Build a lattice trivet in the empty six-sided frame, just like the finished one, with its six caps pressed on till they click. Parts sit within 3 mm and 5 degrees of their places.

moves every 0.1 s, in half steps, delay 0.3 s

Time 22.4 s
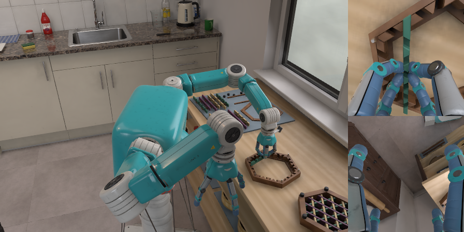C530 R527654411500600500590500543126t500427623i572500623m500572623r428500623e466634390 L600730548502600503599498483009t500512622i511500622m500489622r489500622e571655611

L496500499499500501500
L499504501497500503500
L500508500499500504500
L501510501499500504500
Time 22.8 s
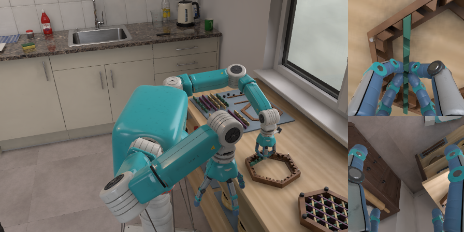C530 R527654411500600500590500543126t500427623i572500623m500572623r428500623e466634390 L599731548502600502599499483009t500512622i511500622m500489622r489500622e572656611

L500508500
L499508501
L499508501
L499506501
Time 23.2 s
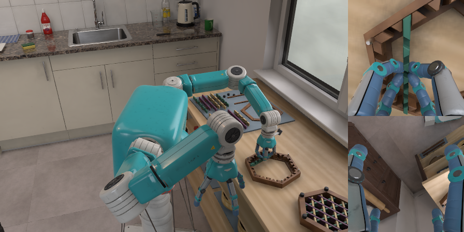C530 R527654411500600500590500543126t500427623i572500623m500572623r428500623e466634390 L600734548499600501599501483009t500512622i511500622m500489622r489500622e572658610

hold
hold
hold
Lt500495498i492500496m500509496r509500496
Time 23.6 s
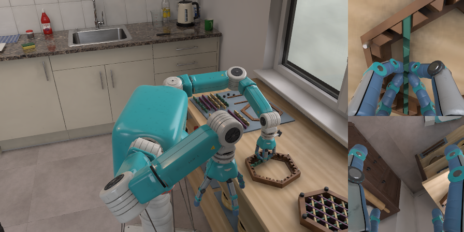C530 R527654411500600500590500543126t500427623i572500623m500572623r428500623e466634390 L600735548499600501599501483010t500512622i511500622m500489623r489500623e572659610

Lt500499500i499500500m500501500r501500500
Lt500501500i501500500m500499500r499500500
Lt500502499i502500499m500498499r498500499
Lt500504499i503500499m500497499r497500499
Lt500505500i506500500m500494500r494500500
Lt500506500i507500500m500493500r494500500
Lt500503501i505500501m500495501
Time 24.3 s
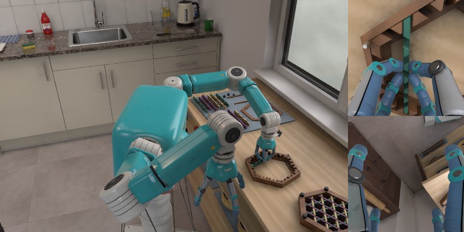C530 R527654411500600500590500543126t500427623i572500623m500572623r428500623e466634390 L600735548499600501599501483014t500514622i513500623m500486623r486500623e572659610

hold
hold
hold
L499478499m500501500
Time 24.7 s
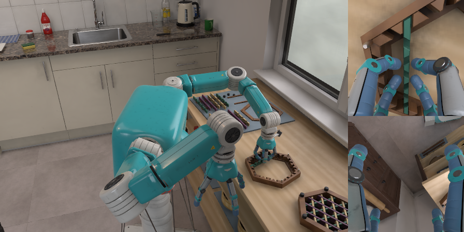C530 R527654411500600500590500543126t500427623i572500623m500572623r428500623e466634390 L599735548499600501599501483026t500520623i520500623m500480623r480500623e572659610

L497458503
L492442515500506500500
L484440529500512500500
L474458552500520500500
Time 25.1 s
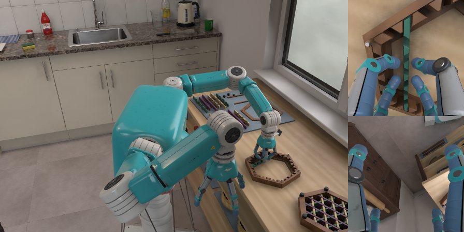C530 R527654411500600500590500543126t500427623i572500623m500572623r428500623e466634390 L599731548499600501599501483026t500520623i520500623m500480623r480500623e571657611

L464478573500528500500
L454492596500536500500
L448498609500542500500
L445498615500546500500
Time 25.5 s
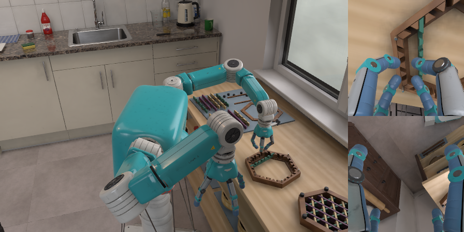C530 R527654411500600500590500543126t500427623i572500623m500572623r428500623e466634390 L593722561500600501594501466025t500520623i520500623m500481623r480500623e568651623

L444498616500546500500
L444498616500546500500e414484598
L444498616501546501500e404482591
L444498616501546501500e396484579
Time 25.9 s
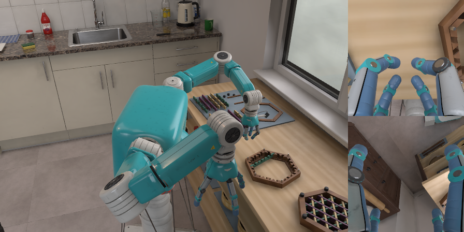C530 R527654411500600500590500543126t500427623i572500623m500572623r428500623e466634390 L583722583500600500580500440025t500520623i520500623m500481623r480500623e554649647

L445498618501544501500
L446498616500544500500
L444498616500546500500
L444498616500546500500
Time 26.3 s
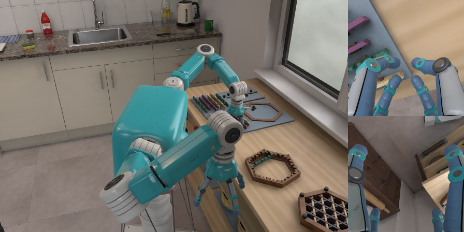C530 R527654411500600500590500543126t500427623i572500623m500572623r428500623e466635390 L569722612500600500552500414025t500520623i520500623m500481623r480500623e531645665

L446498616501546501500
L446498616501546501500
L445498615500546500500
L444498616501546499500
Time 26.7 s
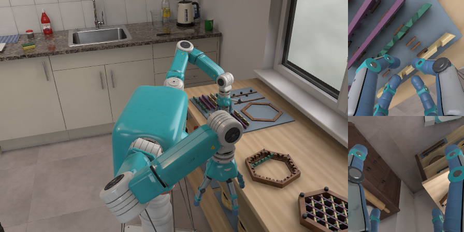C530 R527654411500600500590500543126t500427623i572500623m500572623r428500623e466635390 L557722637500600500520500402025t500520623i520500623m500481623r480500623e503643673

L445498618503546500500e413494489
L448496615501546501500e427502488
L449498610500546500500
L452498594500540500500
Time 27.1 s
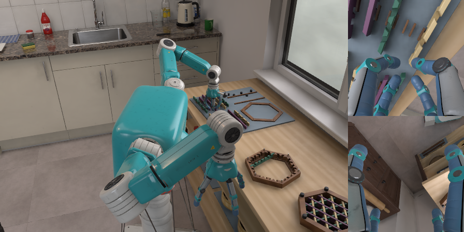C530 R527654411500600500590500543126t500427623i572500623m500572623r428500623e466634390 L545722662500600500486500401025t500520623i520500623m500481623r480500623e481640671

L463500577501532501500
L476506554501522501500
L486512530501512499500
L494514513501506499500
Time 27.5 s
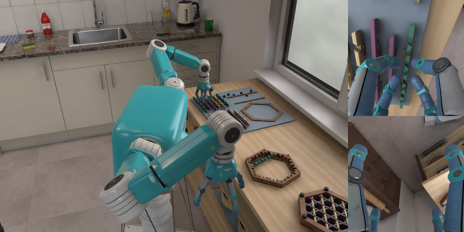C530 R527654411500600500590500543126t500427623i572500623m500572623r428500623e466635390 L536723682500600500461500408025t500520623i520500623m500481623r480500623e471640669

L497512503
L500508500
hold
hold
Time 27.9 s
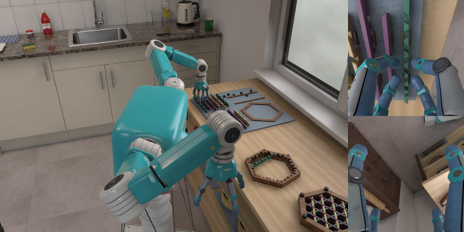C530 R527654411500600500590500543126t500427623i572500623m500572623r428500623e466634390 L535726684500600500457500410025t500520623i520500623m500481623r480500623e471640669

hold
hold
hold
hold
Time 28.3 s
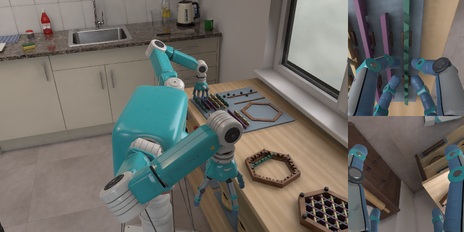C530 R527654411500600500590500543126t500427623i572500623m500572623r428500623e466635390 L535726684500600500457500410025t500520623i520500623m500481623r480500623e472640669

L501498501
hold
L500498500
hold
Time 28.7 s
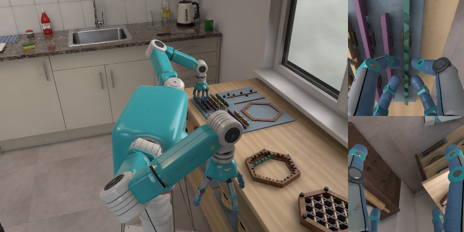C530 R527654411500600500590500543126t500427623i572500623m500572623r428500623e466635390 L535726684500600500457500410025t500520623i520500623m500481623r480500623e472640669

L499500499
L499506499
L497514497e504508504
L497522497e506508505
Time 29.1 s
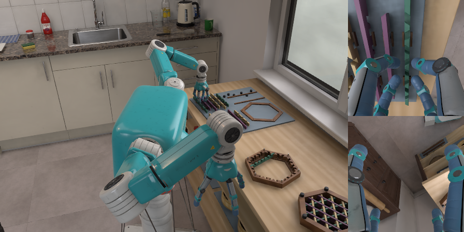C530 R527654411500600500590500543126t500427623i572500623m500572623r428500623e466634390 L535727684500600500457500410025t500520623i520500623m500481623r480500623e472640669

L499524499e512506505
L500522500
L500516500t500496500i496500500m500505500r503500501
L499508501i495500500r504500501
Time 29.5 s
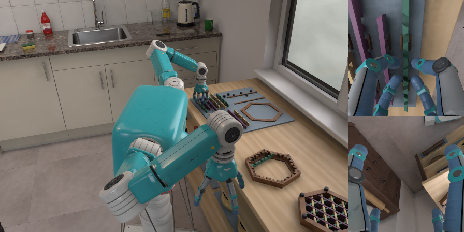C530 R527654411500600500590500543126t500427623i572500623m500572623r428500623e466634390 L535731684500600500457500410025t500520623i520500623m500481623r480500623e473641670

L499504501t500495500i495500500m500506500r504500500
L500500500t500495500i495500500m500506500r506500500
Lt500495500i495500500m500506500r506500500
Lt500499500i494500500r506500500
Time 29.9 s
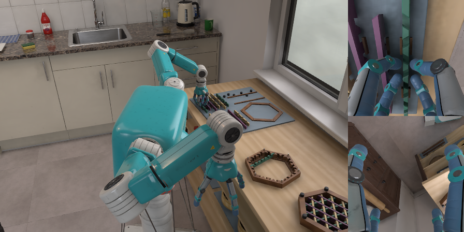C530 R527654411500600500590500543126t500427623i572500623m500572623r428500623e466634390 L535734684500600500457500410016t500515623i516500623m500485624r483500623e475642670

Lt500499499i498500499m500503498r502500499
Lt500494497i492500496m500510495r508500496
Lt500489495i486500492m500516491r514500492
L500494500t500486493i482500489m500520488r519500489
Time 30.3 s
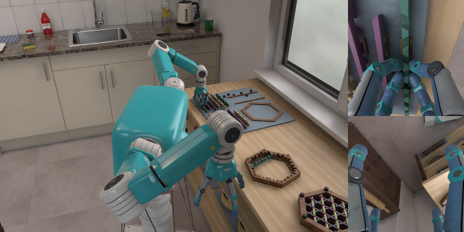C530 R527654411500600500590500543126t500427623i572500623m500572623r428500623e466634390 L535734684500600500457500410013t500514624i513500624m500487625r486500624e475642670

L499478499t500488493i483500490
L501460496500498500500r517500490
L508444483500494500500
L517440464499486501500
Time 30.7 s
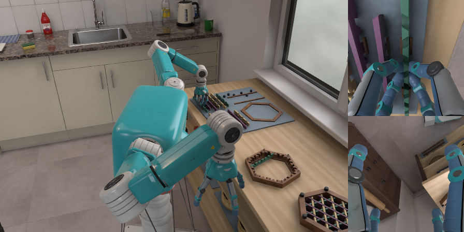C530 R527654411500600500590500543126t500427623i572500623m500572623r428500623e466634390 L535732684500600500457500410009t500512623i511500623m500489623r488500623e474641670

L529456438499478501500e504498501
L541476413500470500500e525502509
L551490395500462500500e549500514
L555496385500456500500e569502516
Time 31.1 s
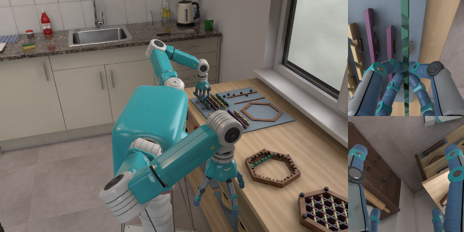C530 R527654411500600500590500543126t500427623i572500623m500572623r428500623e466634390 L540721673500600500469500405008t500511622i511500623m500489623r488500623e472640669

L558498382500456500500e586506515
L558498380499456499500e600510512
L558498380499454499500
L558498380499454501500
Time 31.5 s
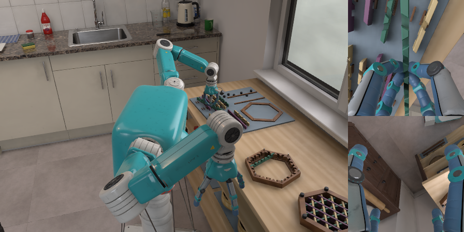C530 R527654411500600500590500543126t500427623i572500623m500572623r428500623e466635390 L552720649500600501499501400008t500511622i511500623m500489623r488500623e486641672

L556498381499456501500
L558496380499454499500
L558496380499454499500
L556498381500456500500e629514441
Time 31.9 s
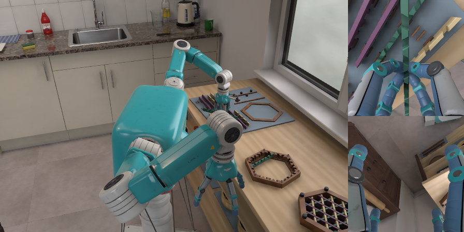C530 R527654411500600500590500543126t500427623i572500623m500572623r428500623e466634390 L565720622499600501532501405008t500511622i511500623m500489623r488500623e513643671

L558498382500456500500e622508424
L556496381500454500500
L556496381500454500500
L556496381500456497500
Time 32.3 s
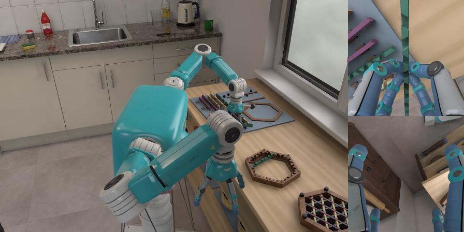C530 R527654411500600500590500543126t500427623i572500623m500572623r428500623e466634390 L578720596499600501562501421008t500511622i511500623m500489623r488500623e541646659

L555498382500458497500
L555498382499456499500
L556496381499456499500
L555496385500458500500
